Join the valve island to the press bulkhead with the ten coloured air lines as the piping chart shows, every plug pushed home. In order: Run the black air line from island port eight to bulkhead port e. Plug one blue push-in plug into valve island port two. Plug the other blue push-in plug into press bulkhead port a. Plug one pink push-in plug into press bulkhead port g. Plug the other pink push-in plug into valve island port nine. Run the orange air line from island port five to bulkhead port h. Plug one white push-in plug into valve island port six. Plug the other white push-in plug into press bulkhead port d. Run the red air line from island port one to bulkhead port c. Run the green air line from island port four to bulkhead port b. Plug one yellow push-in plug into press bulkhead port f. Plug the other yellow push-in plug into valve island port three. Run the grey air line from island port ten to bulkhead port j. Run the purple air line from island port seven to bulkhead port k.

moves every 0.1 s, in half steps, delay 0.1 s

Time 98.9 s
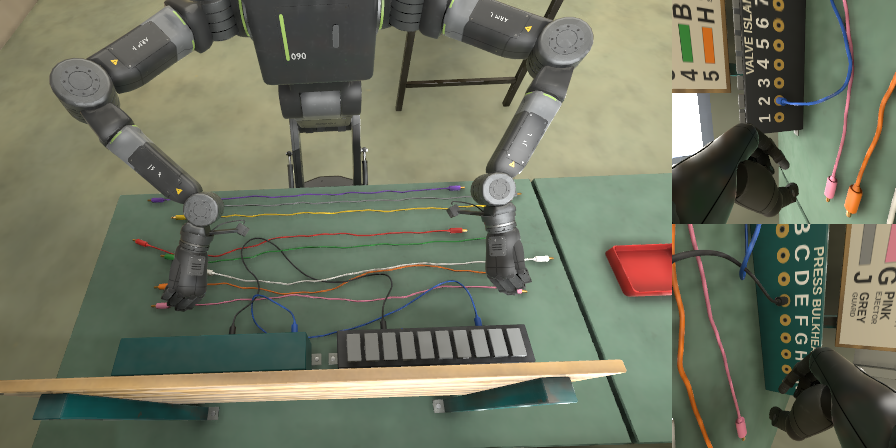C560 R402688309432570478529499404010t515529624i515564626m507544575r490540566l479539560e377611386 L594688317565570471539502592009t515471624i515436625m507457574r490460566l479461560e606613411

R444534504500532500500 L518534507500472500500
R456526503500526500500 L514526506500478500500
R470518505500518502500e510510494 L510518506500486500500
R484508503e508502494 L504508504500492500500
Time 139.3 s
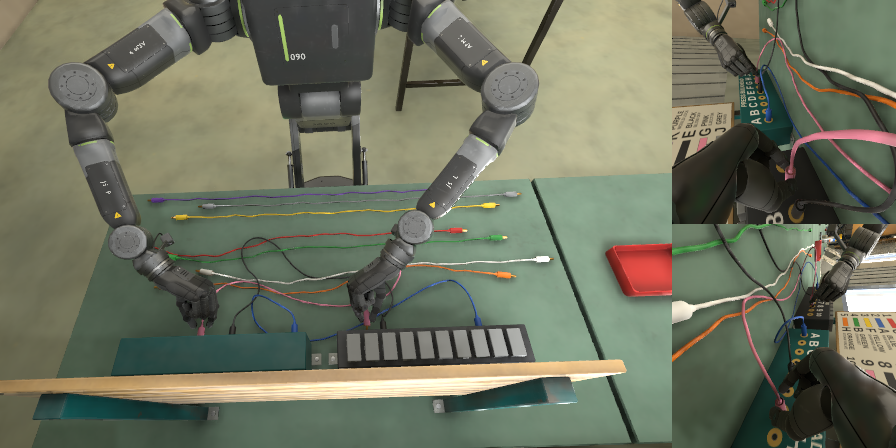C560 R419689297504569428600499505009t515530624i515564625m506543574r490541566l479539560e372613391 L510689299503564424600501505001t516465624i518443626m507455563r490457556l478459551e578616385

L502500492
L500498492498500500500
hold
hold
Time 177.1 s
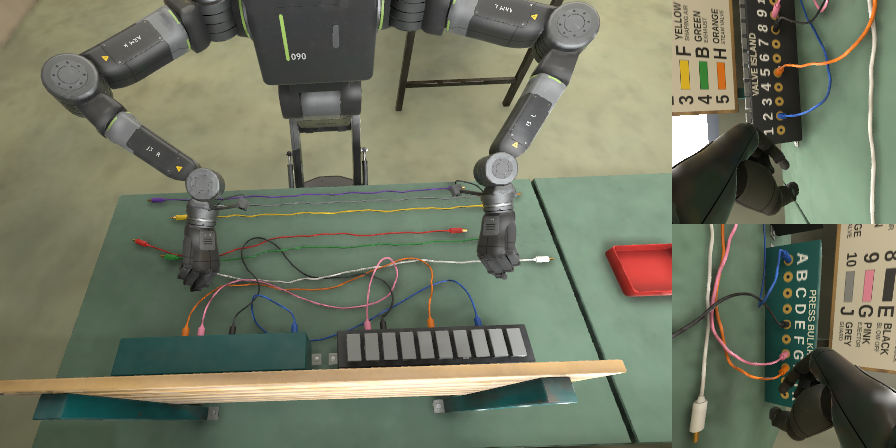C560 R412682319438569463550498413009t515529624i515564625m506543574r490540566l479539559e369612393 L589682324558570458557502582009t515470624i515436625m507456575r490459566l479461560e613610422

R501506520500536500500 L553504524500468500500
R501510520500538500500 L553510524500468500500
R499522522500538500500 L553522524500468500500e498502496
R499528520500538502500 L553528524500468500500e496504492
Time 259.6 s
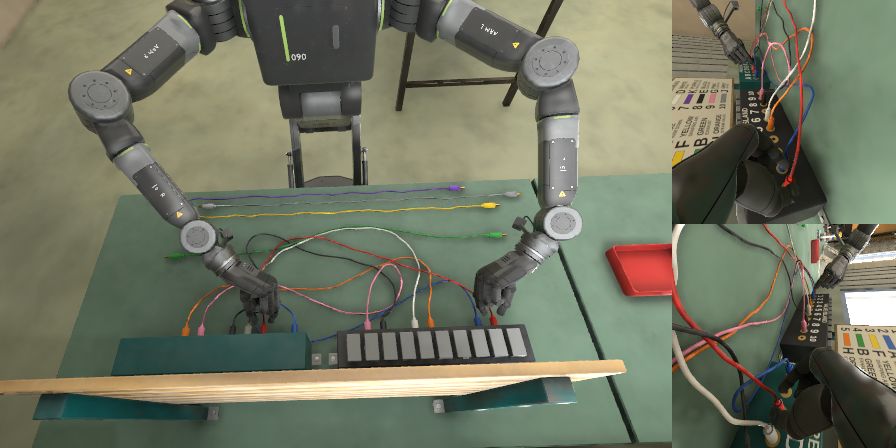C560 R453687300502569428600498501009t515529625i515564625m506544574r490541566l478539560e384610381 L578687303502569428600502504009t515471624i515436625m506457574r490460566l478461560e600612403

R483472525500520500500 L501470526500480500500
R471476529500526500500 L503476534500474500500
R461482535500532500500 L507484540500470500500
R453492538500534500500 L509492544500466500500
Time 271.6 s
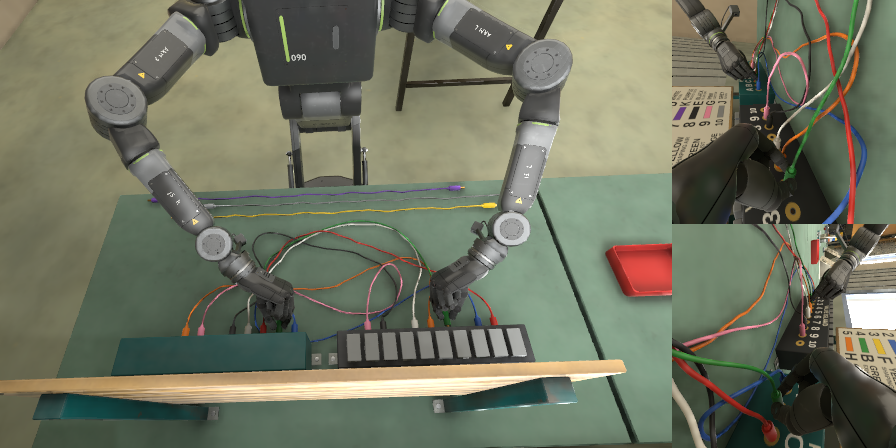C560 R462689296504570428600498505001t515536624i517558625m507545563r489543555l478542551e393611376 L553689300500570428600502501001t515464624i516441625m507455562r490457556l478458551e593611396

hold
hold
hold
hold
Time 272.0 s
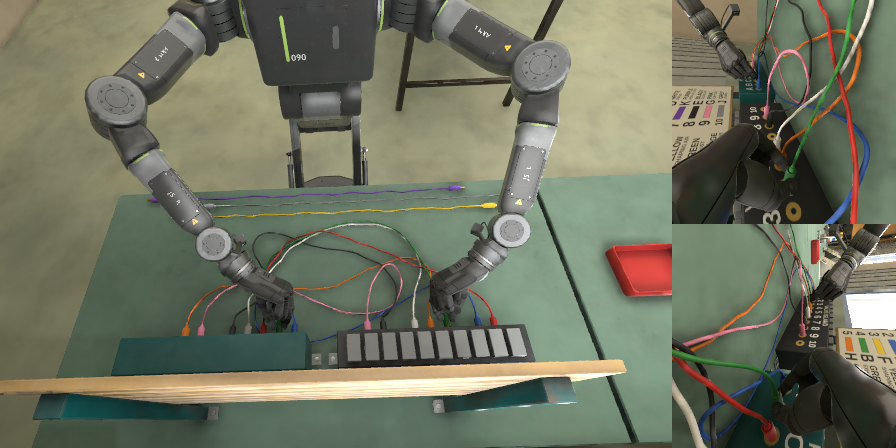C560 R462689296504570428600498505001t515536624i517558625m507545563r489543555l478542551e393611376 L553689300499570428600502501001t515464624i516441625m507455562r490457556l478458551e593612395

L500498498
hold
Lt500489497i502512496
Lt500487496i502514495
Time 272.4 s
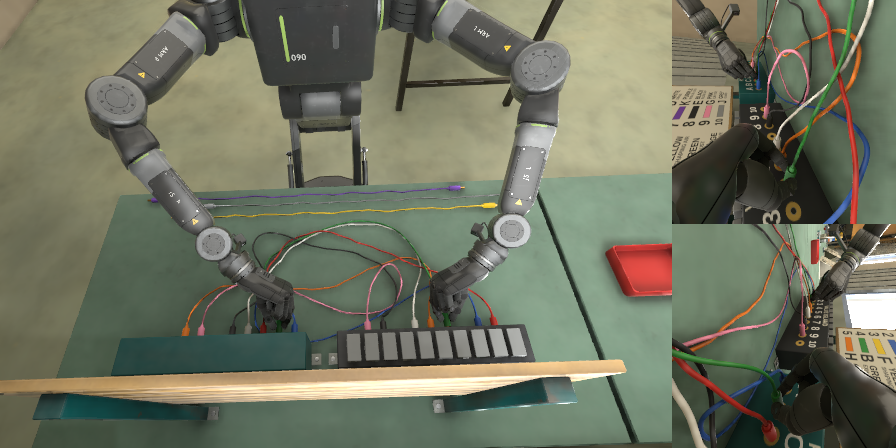C560 R462689296504570428600498505001t515536624i517558625m507545563r489543555l478542551e394611376 L553689300499570428600502501001t515464624i516441625m507455562r490457556l478458551e593612395

Lt501484494i503516493
Lt501482493i503519492
Lt502480492i504520491
L498498502t502478491i504522490
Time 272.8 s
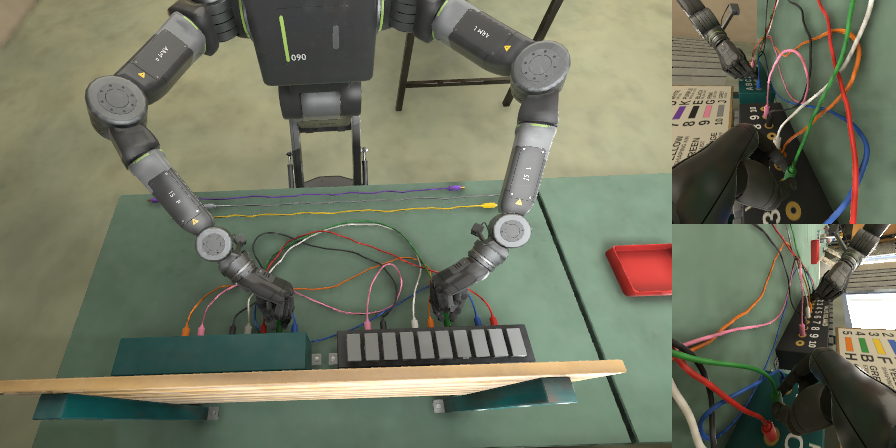C560 R462689296505570428600498505001t515536624i517558625m507545563r489543555l478542551e394611376 L553689300499570428600502501000t515464624i516441625m507455562r490457556l478458551e593612395

L498496508
L500496510t502481493i501519492
L502496508t504489497i498512496
L500498502t506492498i498509497
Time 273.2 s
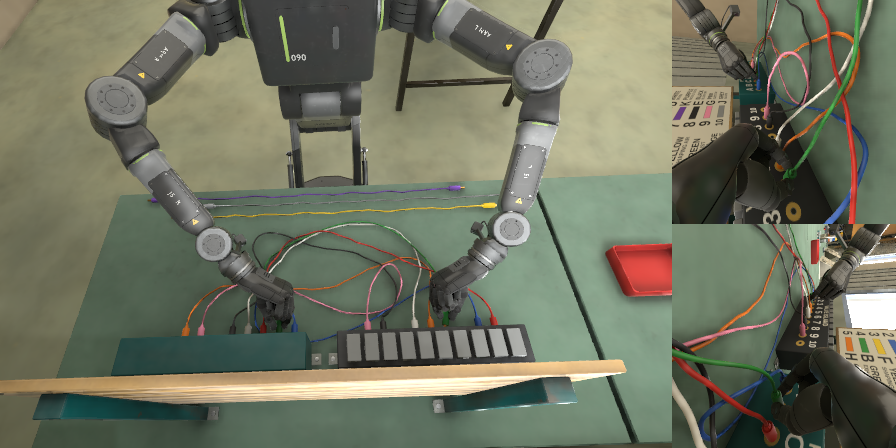C560 R462689296505570428600498505001t515536624i517558625m507545563r489543555l478542551e393611376 L553689301500570428600502501000t512463624i518441625m507455562r490457556l478458551e594611396

L500498496
L498498494t504490497
hold
hold
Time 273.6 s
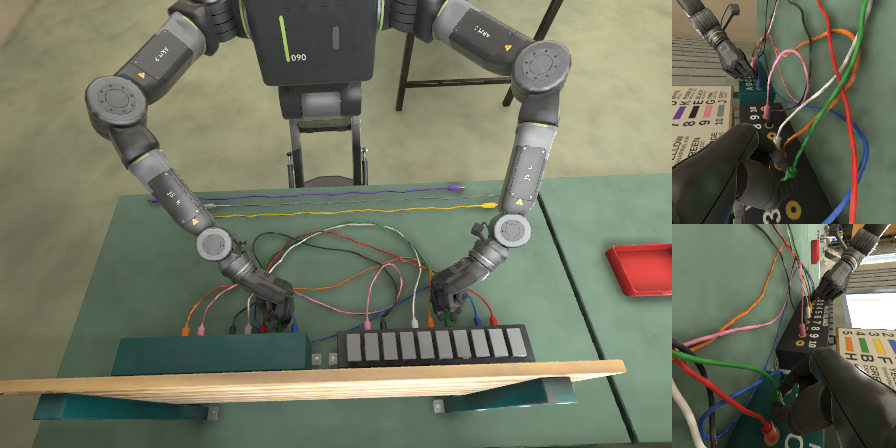C560 R462689296505570428600498505001t515536624i517558625m507545563r489543555l478542551e393611376 L553689300499570428600502501001t516464624i516441625m507455562r490457556l478458551e593612395

hold
hold
hold
L502496500
hold
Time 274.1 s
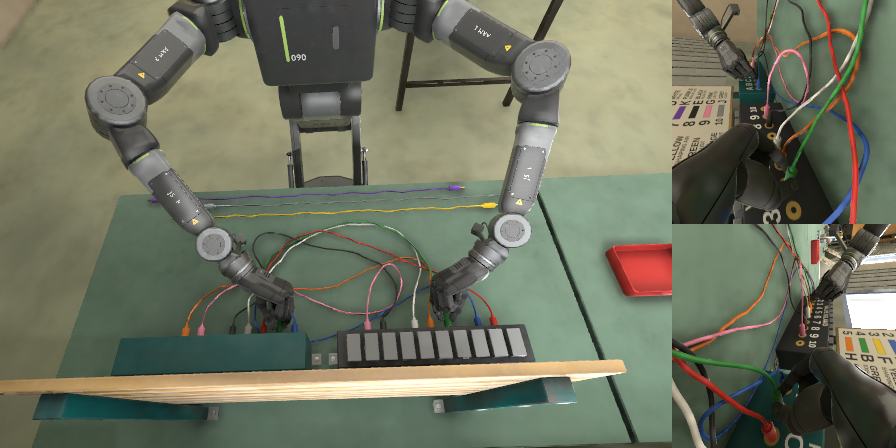C560 R462689296505570428600498505001t515536624i517558625m507545563r489543555l478542551e393611376 L553689300499570428600502501001t516464624i516441625m507455562r490457556l478458551e593612395

hold
hold
L498498498
Lt500489497
L500498498t500488496i501511496
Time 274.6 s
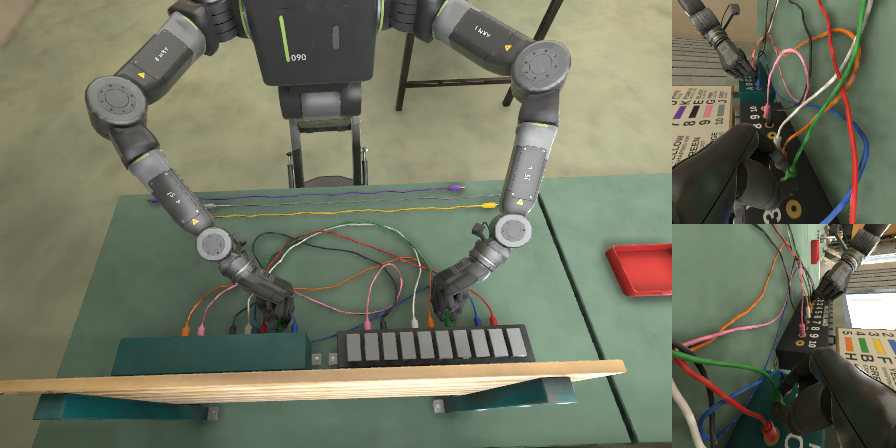C560 R462689296504570428600498505001t515536624i517558625m507545563r489543555l478542551e393611376 L553689300499570428600502501001t516464624i516441625m507455562r490457556l478458551e593612395

Lt500486495i502513495
Lt500484494i502516494
Lt501481493i503518493
Lt501479492i503520492
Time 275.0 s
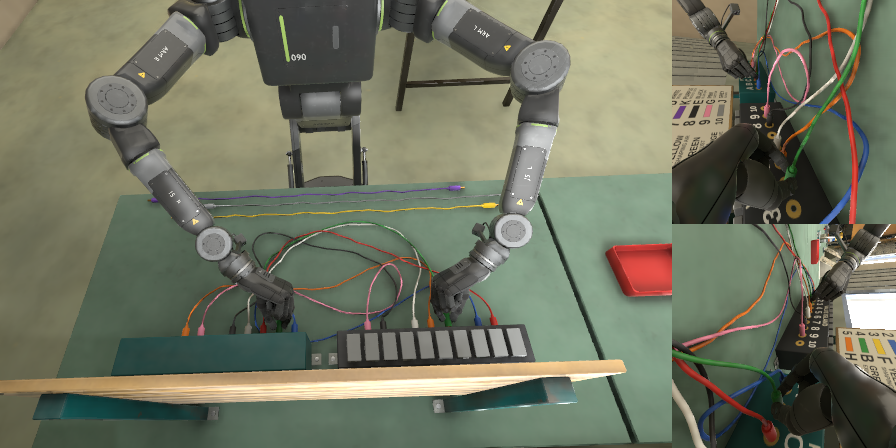C560 R462689296505570428600498505001t515536624i517558625m507545563r489543555l478542551e394611376 L554689300499570428600502501000t516464624i516441625m507455562r490457556l478458551e593612395

L498498500t502477491i504522491
L498498506
L498494510
L496488512t502481492i503519492
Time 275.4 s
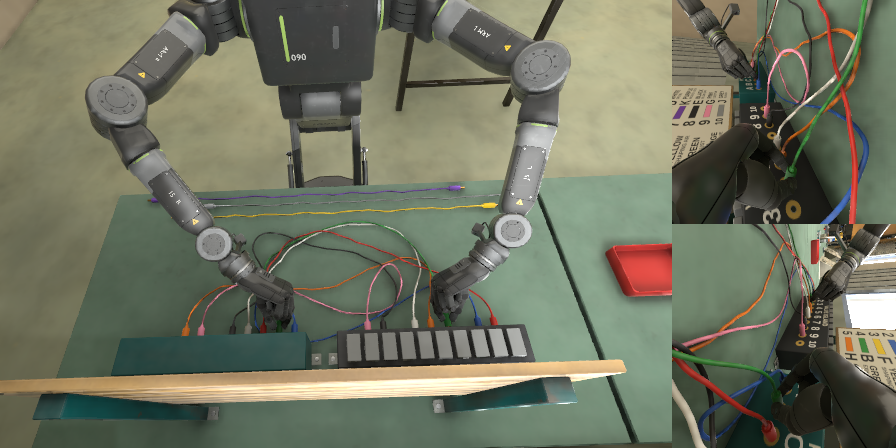C560 R462689296505570428600498505001t515536624i517558625m507545563r489543555l478542551e394611376 L553689300500570428600502501000t515463624i516441625m507455562r490457556l478458551e593611396

L496486510t501488496i501512496
Lt501491497i501510497
hold
hold
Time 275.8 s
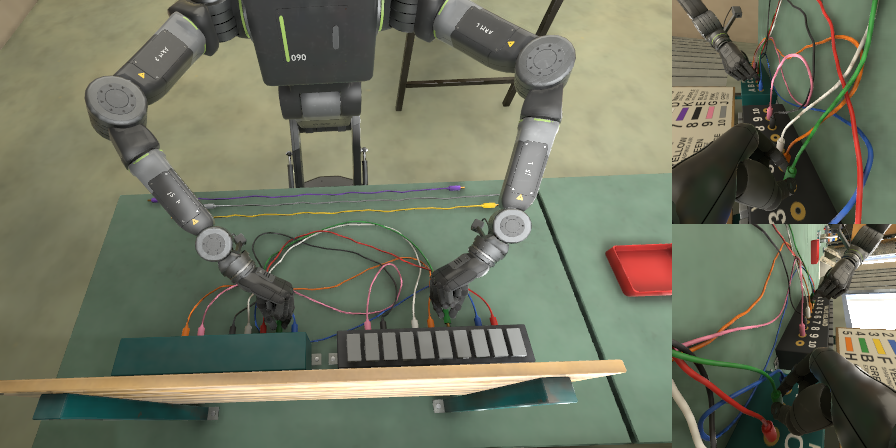C560 R462689296505570428600498505001t515536624i517558625m507545563r489543555l478542551e393611376 L553687301500569428600502501000t514463624i516441625m507455562r490457556l478458551e594610396

L498504502500502500500
L498508500
L498508498
L498504494
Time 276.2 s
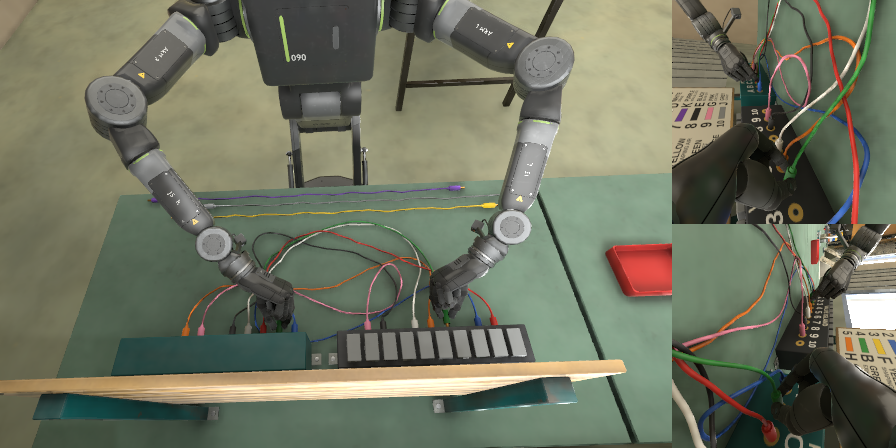C560 R462689296505570428600498505001t515536624i517558625m507545563r489543555l478542551e393611376 L553689301499570428600502500001t514464624i516441626m507455562r490457556l478458551e594611396

L498500492
L498498494
hold
hold
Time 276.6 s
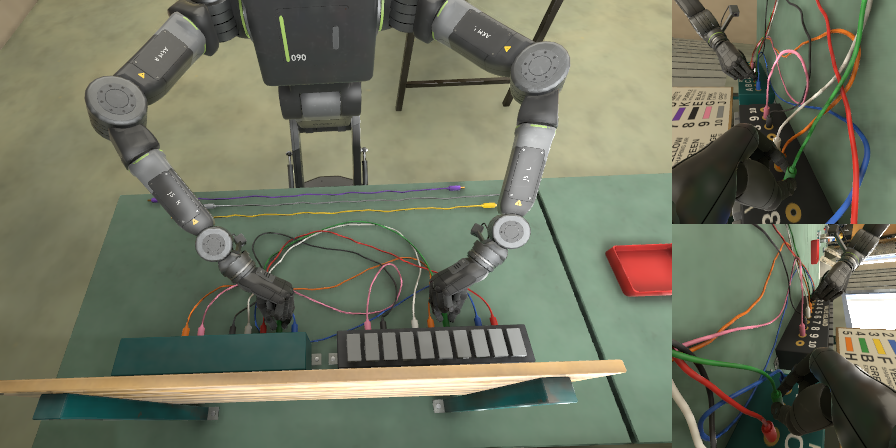C560 R462689296505570428600498505001t515536624i517558625m507545563r489543555l478542551e393611376 L553689300499570428600502500001t514464624i516441626m507455562r490457556l478458551e592612395

hold
L500498498
hold
L498498498
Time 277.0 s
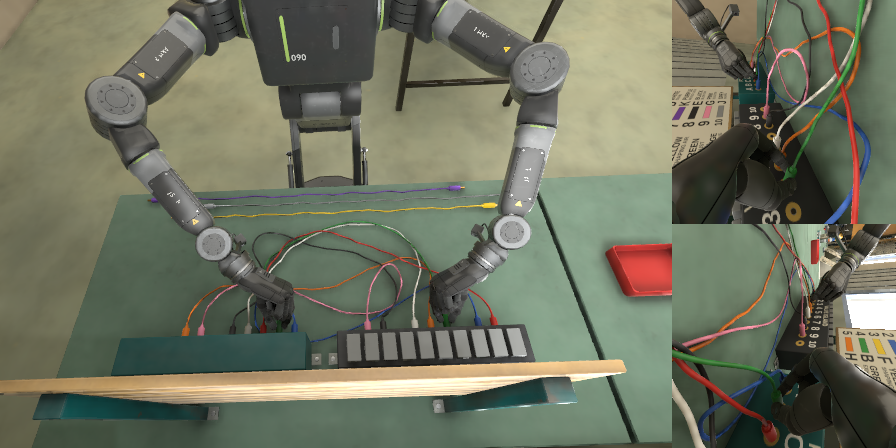C560 R462689296505570428600498505001t515536624i517558625m507545563r489543555l478542551e393611376 L553690299499570428600502500001t515464624i516441626m507455562r490457556l478458551e592612395

hold
hold
Lt502488496i502513495
Lt502486495i502516494
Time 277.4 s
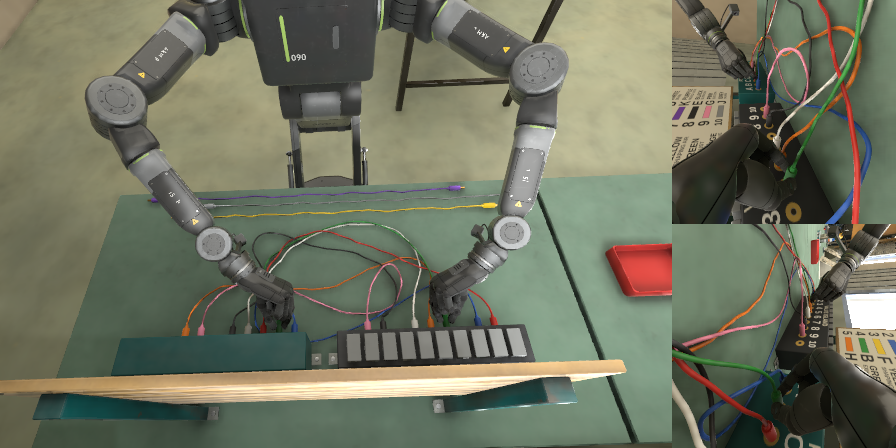C560 R462689296505570428600498505001t515536624i517558625m507545563r489543555l478542551e394611376 L553690299499570428600502501001t515464624i516441626m507455562r490457556l478458551e592612394

Rt502524490i503479491 L500496498t502482493i503519492m500500501
R498498498 L500496496t502484494i503516494
R498498494 L500496494t502482494i503518493
R498498490 L502496492t502480492i504520491
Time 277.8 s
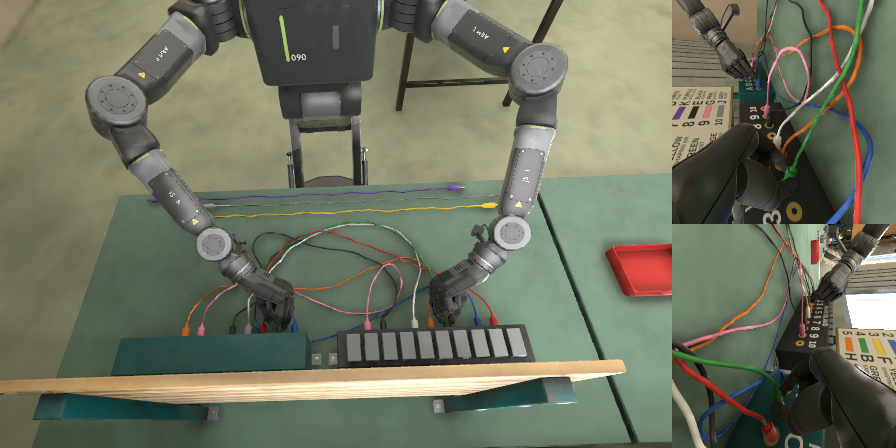C560 R462689296505570428600498505000t516536624i516558625m507545563r489543555l478542551e394611376 L553689299499570428600502500000t515463624i516441625m507455563r490457556l478458551e592612394

R498498488 L502498490t502478491i504522490
R496498486 L500498488
R496500488 L500498490
hold
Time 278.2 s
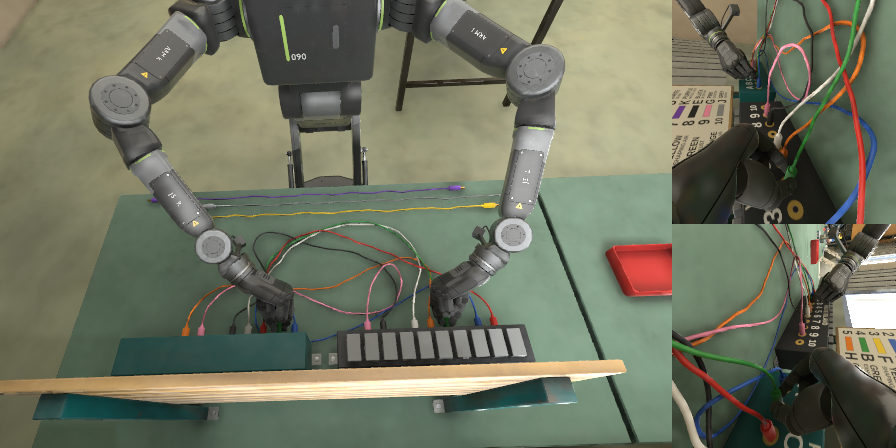C560 R462689295505570429600498505000t517536624i516558625m507545563r489543555l478542551e395611376 L553689297499570428600502500000t515463624i516442625m507455563r490457556l478458551e590613393

Rt500522491i504478490
hold
L500498494
R496498490
R494498488
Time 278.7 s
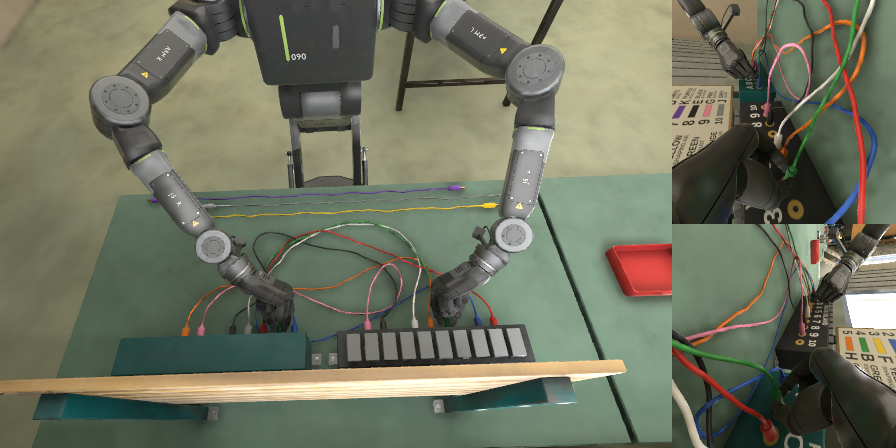C560 R462689295505570429600498505000t517536624i516558625m507545563r489543555l478542551e395611376 L553689297499570428600502500000t515463624i516442625m507455563r490457556l478458551e590613393

R494498486
hold
hold
R498498496t499521491i504479491 L500498498t502479492i504520492
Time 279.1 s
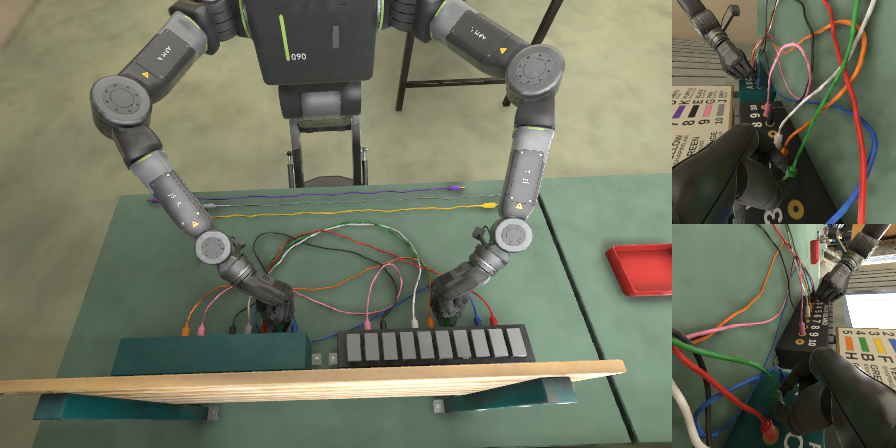C560 R462689294505570429600498505000t517536624i516558625m507545563r489543555l478542551e396611375 L553689297499570428600502500000t515463624i516442625m507455563r490457556l478458551e590613393

R500498502t499515495i503485495 L500498504t501485495i502515495
R500498502t500505498i501495498 Lt500495498i499505498
Rt501500500i500501500 Lt499501500i495500499
Rt500499500i499501500 Lt500502500i499499499
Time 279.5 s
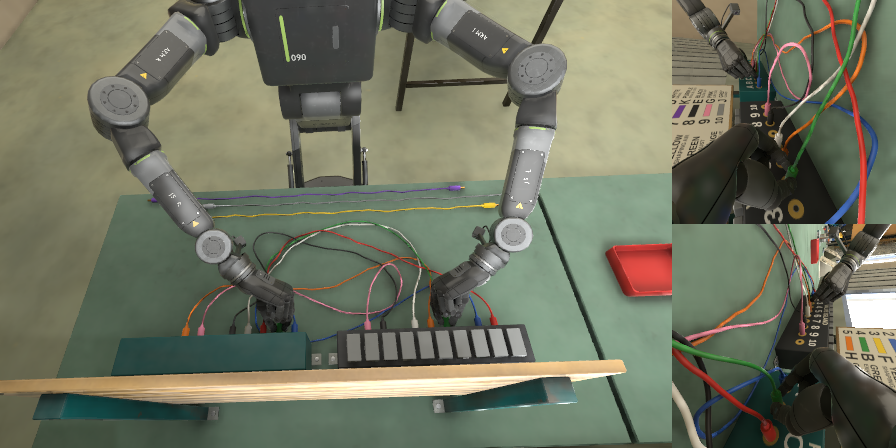C560 R463689295505570428600498505002t516535624i517558625m507545563r489543555l478542551e395611376 L553689298499570428600502501000t515463624i517441626m507455563r490457556l478458551e591612394

R498498502t500499500i499502500 Lt500502500i499499500
Rt500499500i500502500 Lt501502500i500499500
Rt500498500i500503500 Lt501503500i500498500
Ri500502500
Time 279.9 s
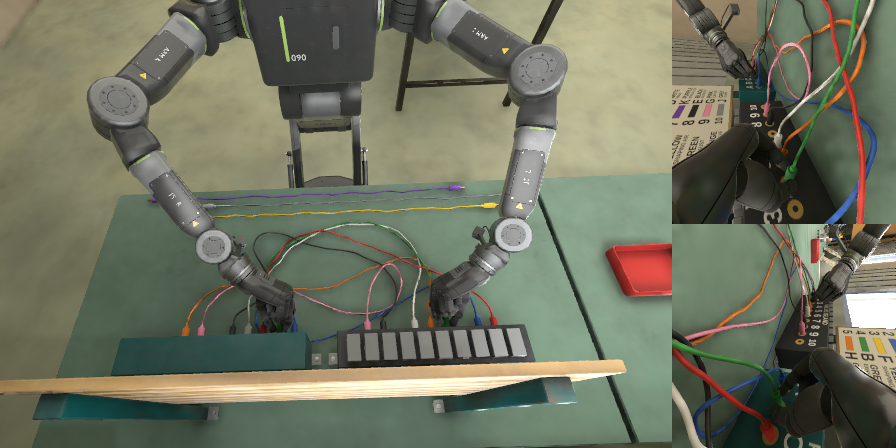C560 R462689295505570428600498505005t517533624i516560625m507545563r489543555l478542551e394611376 L553689297499570428600502501004t515466624i516439625m507455563r490457556l478458551e591612394

Lt500501500
Rt499499500m500500502r500499502l500499501 Lt500502500i499500500m500502503r500502504l500501503
R498498506i499501500m500500504r500498506l501498505 L498498506i499500500m500503505r500501503
R497502526m500499504r500499504l500498504 L497500526m500501507r500502507l501502506
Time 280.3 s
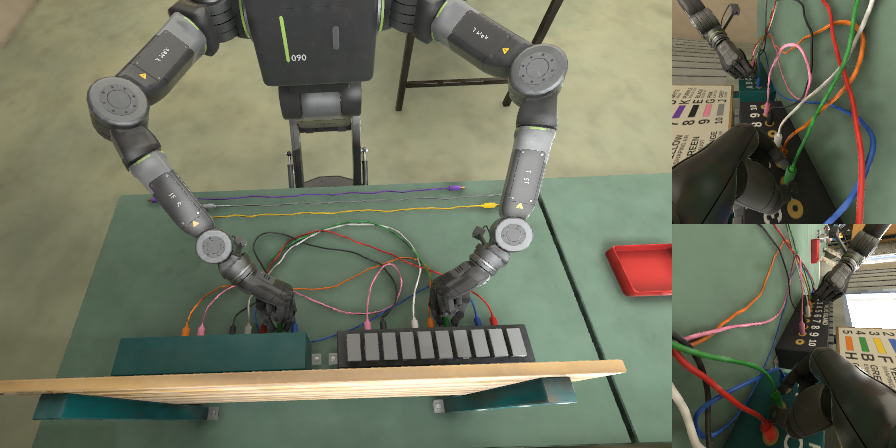C560 R463689295505570428600498505008t517531624i516562625m507545563r489543556l478542551e394611376 L553689298499570428600502501007t515468624i516437625m507456564r490457556l478458551e591612394

R495504544t499503500i500498500m500499510r500498508l501498507 L495502544t500498500i500502500m500499509r500502508l501502507
R497504538t499505500i500496500 L495502536t500496500i501504500
R497500516
R500500500t500504500i501496500 L500500500t499496500i500504500
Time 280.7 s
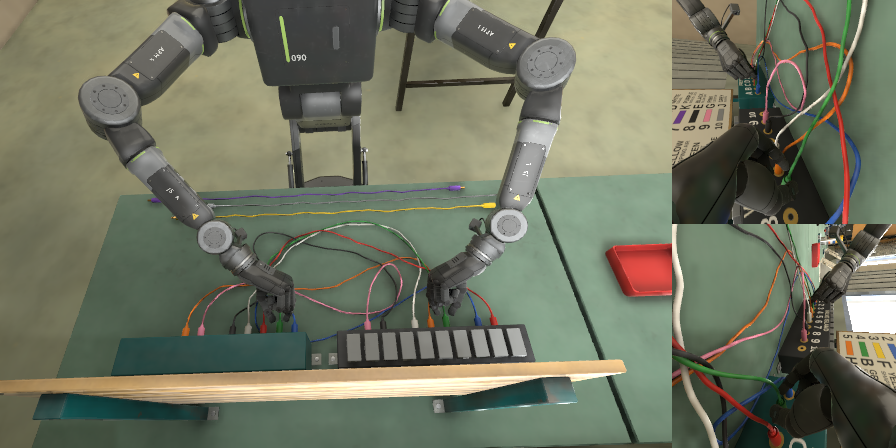C560 R462690301505569428600498505004t515533624i515561625m507543573r490540564l478539558e389612378 L552690304499569428600502501005t515468624i516439625m507457573r490460566l479461559e596612398

Rt500504500i501495500 L500500496t500497500i500504500
R500500498t500504500 Lt500497500i500504500
R498498498t500504500i500495500 L498496498t500496500i500504500
R498496496t500504500i500495500 L500494494i501504500
